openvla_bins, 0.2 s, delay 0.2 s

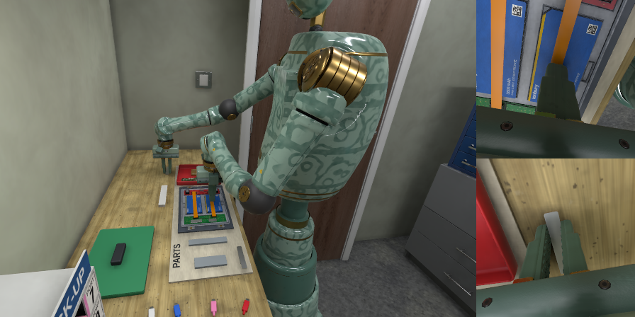R -329 56 1154, -6 92 40, -98 2 -20, 13. L -96 144 917, -6 92 40, 98 -2 21, 0. Base. Camera 549, 6 -91 -40

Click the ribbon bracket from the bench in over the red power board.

130 120 123 128 130 128 18 139 135 107 128 128 128 60 128 128 128
